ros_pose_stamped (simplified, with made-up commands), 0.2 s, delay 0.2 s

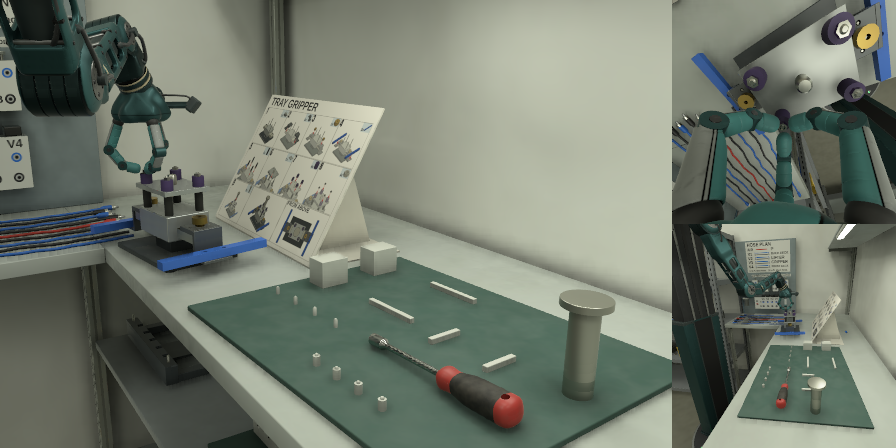R 217 482 148, 0 -1 -100, -58 -82 1, 14, tips 0 -15 137, 13 8 137, -14 8 137. Base. Camera 197 -730 361, 29 92 -26, 95 -30 0
pose: {position: {x: 0.2169, y: 0.4822, z: 0.1478}, orientation: {x: 0.953, y: -0.303, z: 0.000, w: 0.004}}
gripper: {position: 0.0139}
thumb: {thumb_x: 0.0000, thumb_y: -0.0149, thumb_z: 0.1366}
index: {index_x: 0.0130, index_y: 0.0075, index_z: 0.1369}
middle: {middle_x: -0.0136, middle_y: 0.0079, middle_z: 0.1369}
base: {forward: 0.0000, left: 0.0000, turn_left: 0.000}

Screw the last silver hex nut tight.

pose: {position: {x: 0.2182, y: 0.4831, z: 0.1487}, orientation: {x: 0.973, y: -0.231, z: 0.000, w: 0.000}}
gripper: {position: 0.0136}
thumb: {thumb_x: 0.0000, thumb_y: -0.0155, thumb_z: 0.1366}
index: {index_x: 0.0130, index_y: 0.0078, index_z: 0.1368}
middle: {middle_x: -0.0132, middle_y: 0.0079, middle_z: 0.1368}
